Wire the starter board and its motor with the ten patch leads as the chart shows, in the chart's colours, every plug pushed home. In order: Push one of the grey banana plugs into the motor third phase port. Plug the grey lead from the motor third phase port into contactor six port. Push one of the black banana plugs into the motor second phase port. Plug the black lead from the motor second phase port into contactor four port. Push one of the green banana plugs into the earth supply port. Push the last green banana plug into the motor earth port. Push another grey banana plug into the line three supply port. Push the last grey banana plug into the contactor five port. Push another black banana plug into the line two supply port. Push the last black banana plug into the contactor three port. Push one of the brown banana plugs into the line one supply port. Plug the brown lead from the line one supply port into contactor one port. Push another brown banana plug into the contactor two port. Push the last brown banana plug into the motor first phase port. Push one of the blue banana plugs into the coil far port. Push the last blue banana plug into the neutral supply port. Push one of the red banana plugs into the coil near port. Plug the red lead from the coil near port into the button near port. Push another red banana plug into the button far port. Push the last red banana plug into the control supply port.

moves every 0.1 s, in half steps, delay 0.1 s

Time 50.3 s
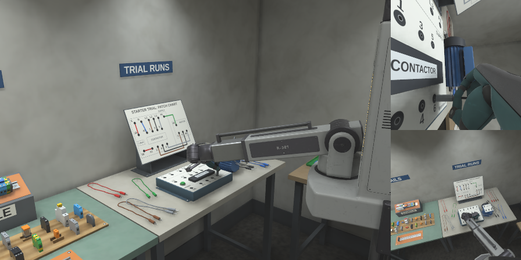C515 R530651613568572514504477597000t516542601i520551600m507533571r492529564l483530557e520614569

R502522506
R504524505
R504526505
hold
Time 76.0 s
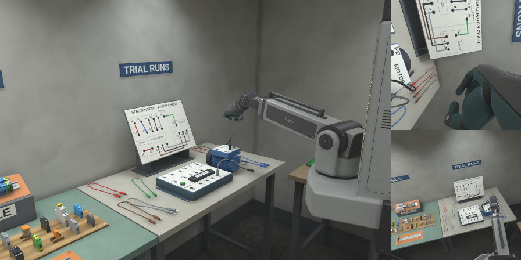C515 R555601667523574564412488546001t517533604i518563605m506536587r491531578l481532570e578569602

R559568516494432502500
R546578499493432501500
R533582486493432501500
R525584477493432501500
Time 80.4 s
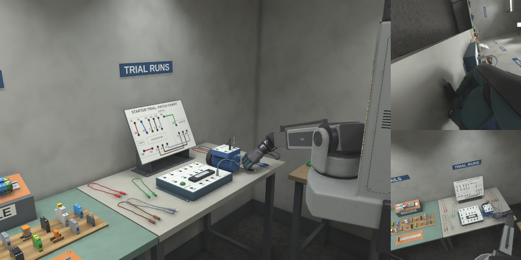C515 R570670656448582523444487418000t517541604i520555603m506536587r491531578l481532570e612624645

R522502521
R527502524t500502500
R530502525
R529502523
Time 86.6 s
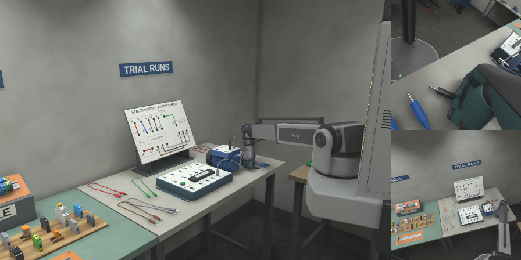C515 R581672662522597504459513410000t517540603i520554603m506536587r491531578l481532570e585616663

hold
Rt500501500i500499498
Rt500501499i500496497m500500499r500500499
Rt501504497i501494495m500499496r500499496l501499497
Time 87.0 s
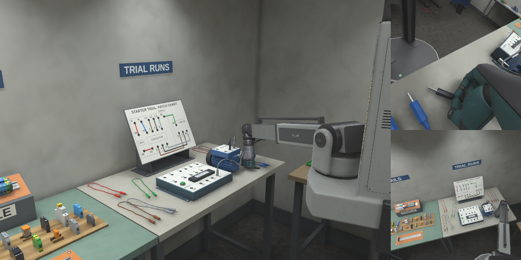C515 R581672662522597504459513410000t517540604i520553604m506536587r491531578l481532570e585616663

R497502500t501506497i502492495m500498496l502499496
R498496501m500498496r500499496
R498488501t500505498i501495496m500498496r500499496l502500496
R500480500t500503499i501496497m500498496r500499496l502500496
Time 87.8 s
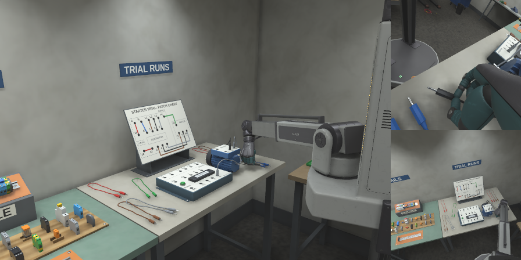C515 R581666662522597504459513410000t518540603i520552603m507533577r491529571l483531561e585611662

hold
hold
hold
R497470500502502499500l501500501
R497438500504506499500
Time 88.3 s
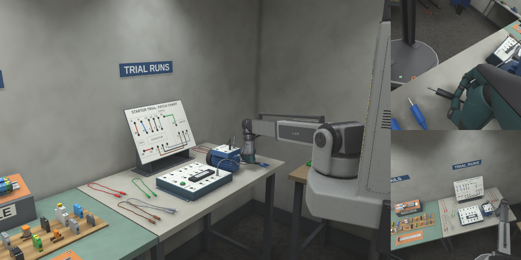C515 R581665662522597504459513410000t518540603i521552603m507533576r492529569l483531561e585610663

R496416495514522499500
R494408492526538500500t500503499i500496497r500500498
R488408489533550499500t500504498i500495496m500500499r500500497l501500500
R484414487536556500500m500500497r500500496l501500499
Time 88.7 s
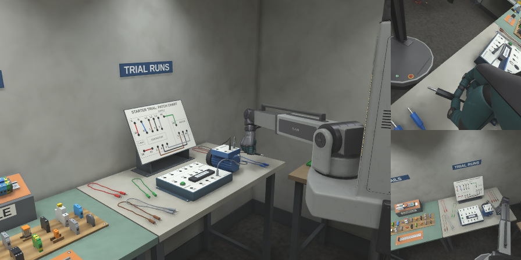C515 R581648661524596511446523419000t518540603i520552603m507533576r492529569l483531561e588593656

R476420480538558500500t501505498i502494496m500500496l500500498
R470426473538558500500t501506497m500500496r500500496l500500498
R458436464538558500500i502493495r500500496l500500498
R446450456538558500500m500500498r500500496
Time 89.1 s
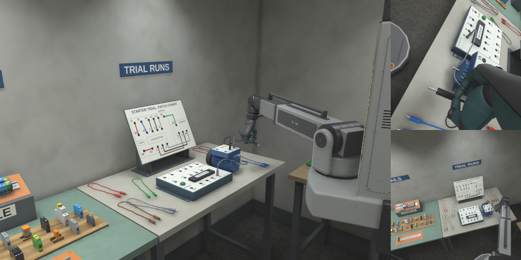C515 R576630658532591525419541458000t518540603i520552603m507533572r492529567l483531559e589576636

R439464449538558500500
R435476445538556500500
R431486443538556500500
R431494443538558500500
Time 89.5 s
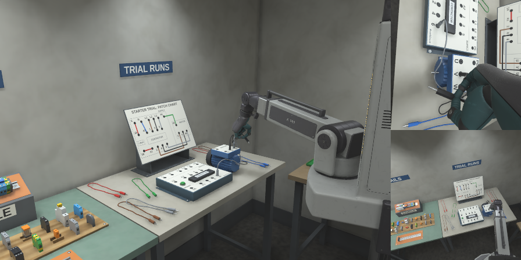C515 R565621647546582534411546508000t518540603i520551603m507533571r492529564l483531557e578570610

R432502442538558500500
R434508440538558500500
R435516439538558500500
R438522439538558500500
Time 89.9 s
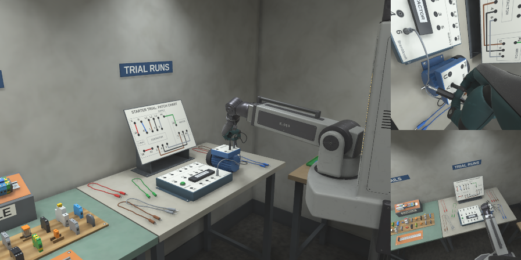C515 R551621634560572533426536556000t518540603i520551603m507533571r492529564l483531557e560575588

R442530441540558499500
R446536443540558499500
R449542446538558500500
R453548448537558501500
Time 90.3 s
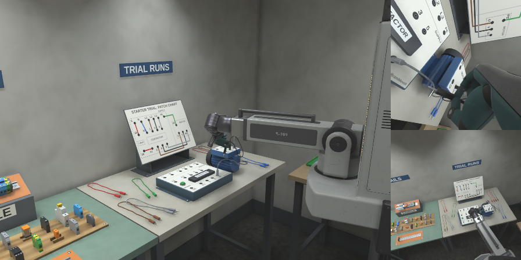C515 R539626621573564525458514589000t518540603i520551603m507533570r492529564l483531557e538588573

R455556451531550500500
R460562457524540498500
R473562470513524500500
R487556484503510500500
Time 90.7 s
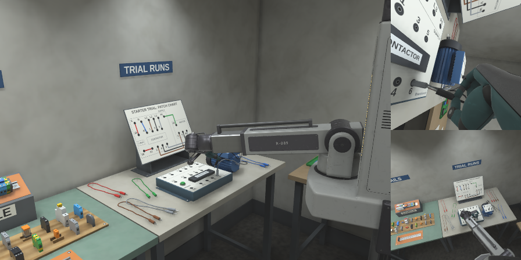C515 R530638609580559512492490599000t518540603i520551603m507533570r492529564l483531557e517604567

R497532497
R498512501t500505498i501495496
Rt500504498m500500499
R500500503500500500500t500502499i501497497m500500501r500500499l501500502
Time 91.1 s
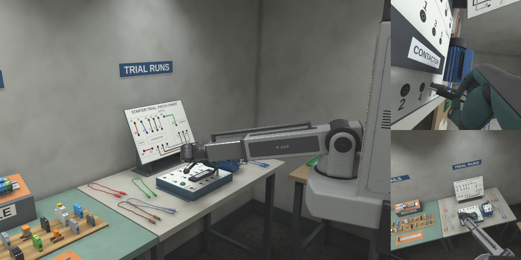C515 R528645607580559510497488599000t518540603i520551603m507533570r492529564l483531557e514611566

Rm500500503r500500501l501500503
R501500502501500502500m500500504r500500502l501500504
R503504500503500503500m500500504r499501502l501500504
R503508497505502506500m500500503
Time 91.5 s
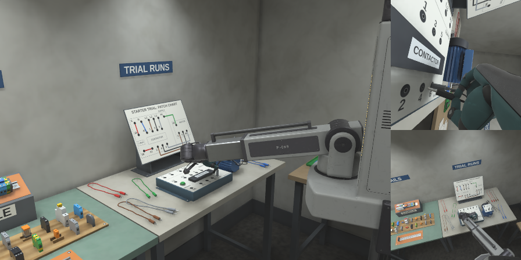C515 R528645607580560510497488599000t518540603i520552603m507533573r492529566l483531558e514611566

R503510497r499500501l500500503
R500508500i500496498
R500506503
R500506503m500500501r500500499
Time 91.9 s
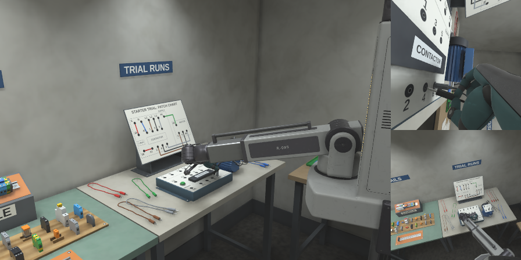C515 R528647607578562511498486599000t518540603i520552603m507533576r492529569l482530561e515613565

R498506501
R497506500498500501500
R493502501498500504500
R487498500499500508500
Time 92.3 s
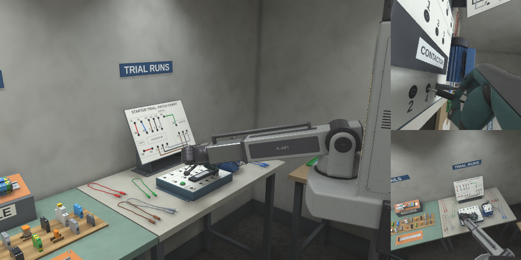C515 R528648607578562510498486599000t517540603i520552603m507533576r492529569l482530561e515613565

R484498500499500511500
R483500498499500511500
R484504500499500511500t501503499
R484506500498500510500t501504499i501495497m500500499r500500498l501501500
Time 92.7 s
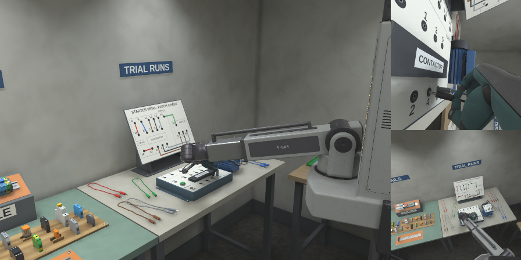C515 R525648606573567510499487599000t516540603i520552603m507533576r492529569l482530561e514611565

R490508500498500507500t502504498i501494496m500500497r500500497l501501499
R500510503t502505498r500500496l501500498
R505510503t502506498i502493495m500500496r500500496l501500497
R504508502t502506498m500500497r500500496
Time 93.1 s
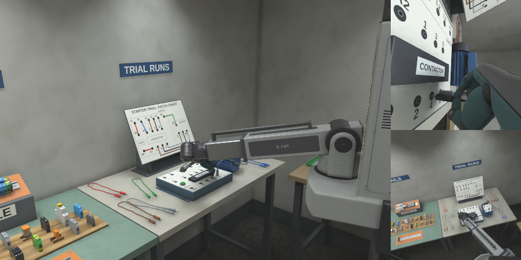C515 R523649606570571509500487599000t516540603i520552603m507533574r492529567l483531560e514610565

R500508500t502506498m500500497
R496506501
R496506501l501500500
hold
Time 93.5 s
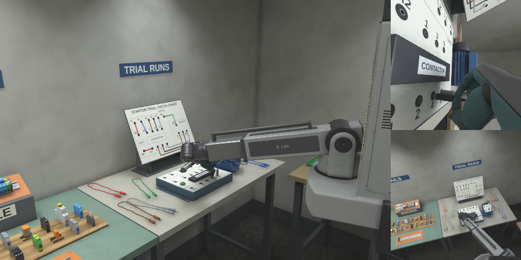C515 R523649606570571509500487599000t517541602i520552603m507533571r492529564l483531557e514610565

hold
hold
hold
Rm500500499
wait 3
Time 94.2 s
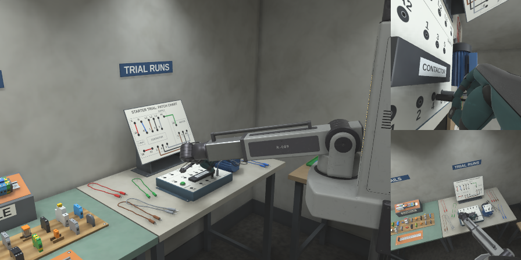C515 R523650606570571509500487599000t517541603i520552603m507533570r492529564l483531557e514611565

hold
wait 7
R501506502t502507497i502492494m500500501
R503512500t502512493i503488490l501500501
R503516500t503514491i504486488
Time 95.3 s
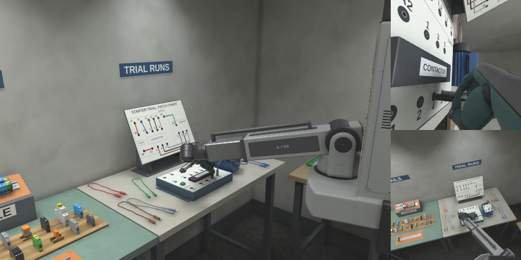C515 R523650606570571509500487599000t517541602i520552603m507533570r492529564l483531557e514611565

R501520502
R501522502m500500499l501500500
R500520500
R500520500i503486490
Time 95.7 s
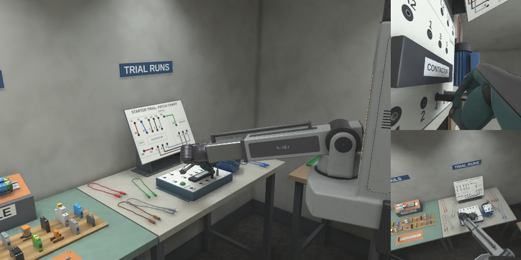C515 R523651606570571509500487599000t517542601i520552601m507533571r492529564l483531557e514612565

hold
hold
R501504502t503510495i503488492m500500501r499500500l500500501
R503490503t503501500i500497497m500501507r499500503l501499504
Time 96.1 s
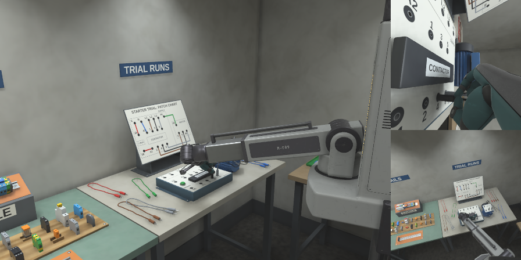C515 R523652606569571509500487599000t515543600i520553602m507533570r492529564l483531557e514613565

R503488503t502491503i498510502m499502512r499501507l500501508
R501490502t501487504i498515503m499503513r499502512l500502512
Rt500488501i498516503
Rt498488501i499508501m500501505r500500505
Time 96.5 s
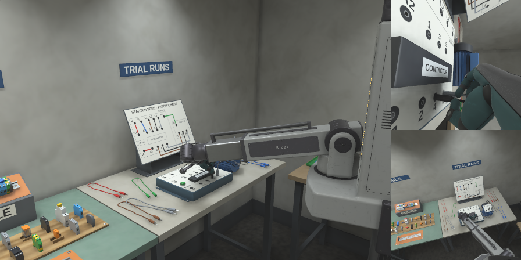C515 R523650606570571509500488599000t519536604i519560604m506534581r492530572l482531564e514611565

R498498501t499495500i499502500m500501503r500500502
R496496501t500499500i500499500m500501503l500501502
R493488501t500502499
R490480500
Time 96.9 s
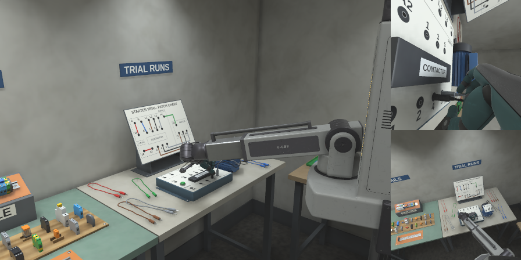C515 R523649606570571509500488599010t517526604i518568605m506536586r491531578l482532570e514611565

R487472500t500501500
R479466499t500501500i500498500m500500499
R461462496497494500500t500504500i500495499
R444464491493486503500t500504500
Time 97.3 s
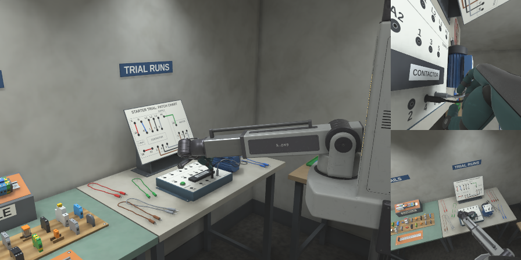C515 R520644606570571509500488599009t517528604i518567605m506536587r491531579l482533570e511606565

R434478489483468508500t500504500
R433496487474454513500t501503499i501497499r500500498l501500500
R435504486470446514500t500498500i500499500r500500499
R436508488469442515500t500501500l500500501
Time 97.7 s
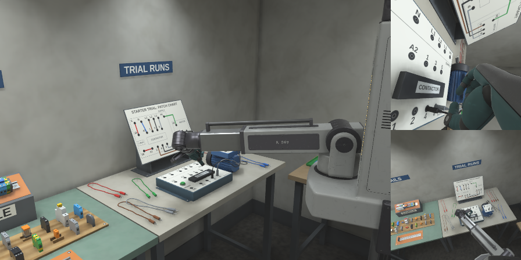C515 R506639603564576515479498598002t517533604i518562604m506536586r491531578l482533570e507597562

R437510489469442515500t500504498i500495498m500499499r500500498l500500499
R437512489470444517500t500500501i500501500m500500501r500500499l500500501
R440512489468444518500t500500501m500500501r500501500
R440512489467442516500r500500501
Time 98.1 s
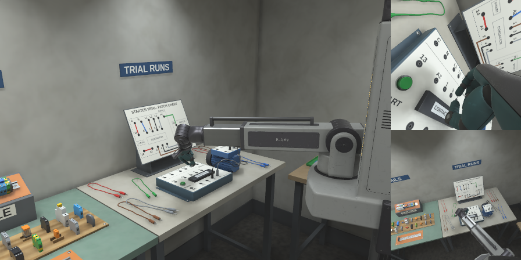C515 R492641601548585520440515579000t518535603i519559603m506536586r491531577l482532570e510592563

R440514492467442516500
R437516492468444518500
R440516492468444518500r500500499
R440518492467444516500
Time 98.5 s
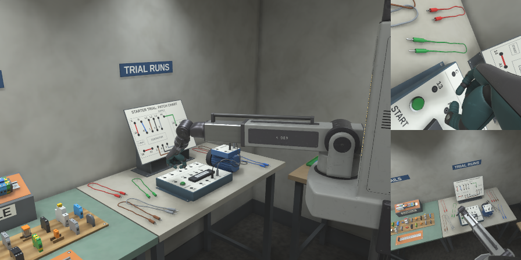C515 R478644598531594516412522543001t517534604i519563604m506536587r491531579l482532571e511590572

R440520492467444516500
R439520495467444516500
R439522495467444516500
R439524495467444516500
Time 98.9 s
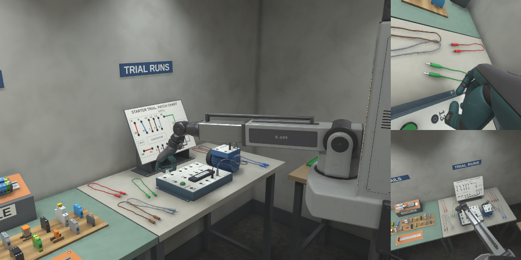C515 R465648595517599504401517498001t518533604i519563604m506536587r491532578l482532571e506593586

R438530493470448517500
R440536492474456513500
R457546494483474508500
R476546496493490503500
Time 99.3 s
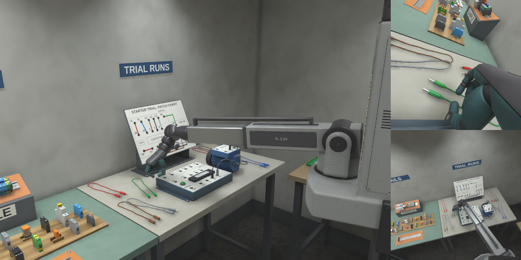C515 R451654593509599488409503459001t517533604i519563604m506536587r491532578l482532571e492602601

R492530499
hold
R501500502498500501500
hold
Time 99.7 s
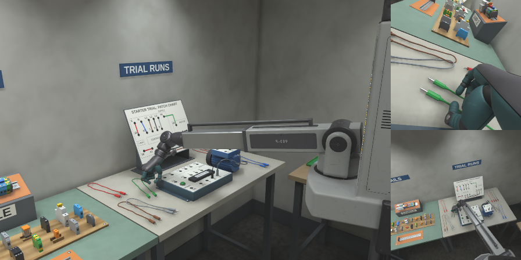C515 R448660592508599485411500455001t517533604i519563604m506536587r491532578l482532571e489609603

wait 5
R501500502
hold
hold
hold
R501514492500496500500
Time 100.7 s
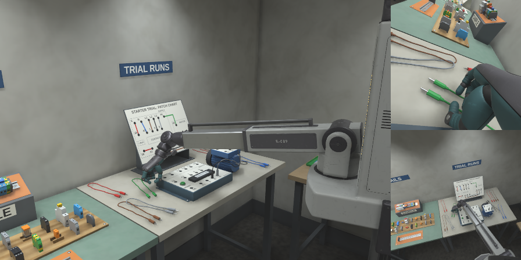C515 R448660592507599485411500455001t517533604i519563604m506536587r491532578l482532571e489609603

R501530482500494500500
R499536480499494498500
R499536483
R500532490500498500500
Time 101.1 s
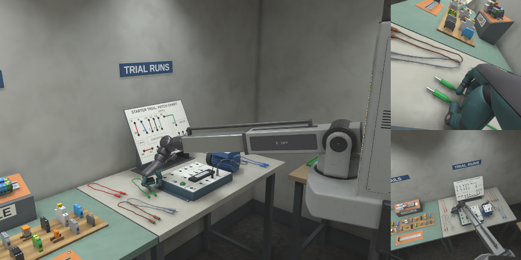C515 R448666589509598485412500452001t517533604i519563604m506536587r491532578l482532571e488613601

R500528497
R501522502
R501514502
hold
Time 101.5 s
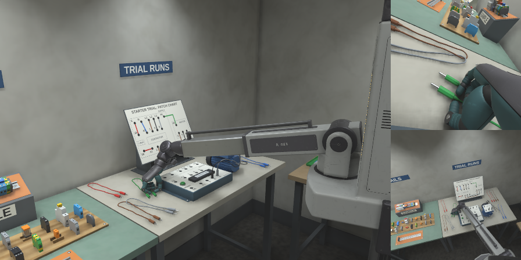C515 R448671588508598485413500451001t518534604i519563604m506536587r491532578l482532571e488619600

Rt500499501
Rt500503501i500497500
Rt500504501i500496500
hold
Ri501496500
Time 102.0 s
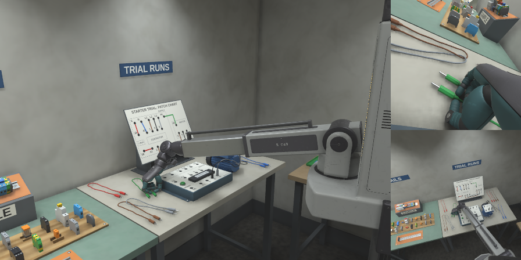C515 R448672588508599485413500451000t518536603i519560604m506536587r491532578l482532571e488619600

Rt500502501i501496499
Ri501496499
Rt499502501i500496499
Ri500496499
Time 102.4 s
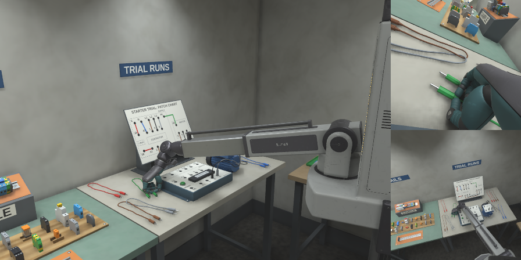C515 R448672588508599485413500451000t518539603i520556603m506536587r491532578l482532571e488619600

Rt499502501i500496498
Rt500503501i501495498
hold
Ri501495498
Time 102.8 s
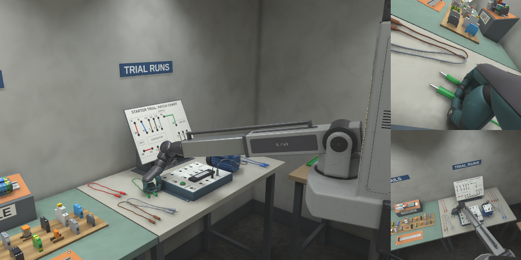C515 R448672588508599485413500451000t518540603i520554603m506536587r491532578l482532571e488619600

hold
hold
Ri500499499
Rt500500499i501497497m500500499
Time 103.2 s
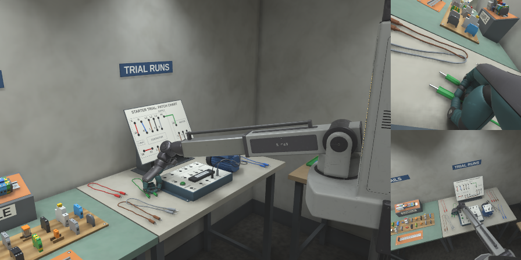C515 R448672588508599485413500451000t518541603i520553604m506536587r491532578l482532571e488619600

Rt500503499i501495496m500499497r500499497l501500498
Rt500505497i501492494m500498496r500499496l502499496
R498502501i501493495m500498496r500499496
R498496501m500498496r500499496l502499496
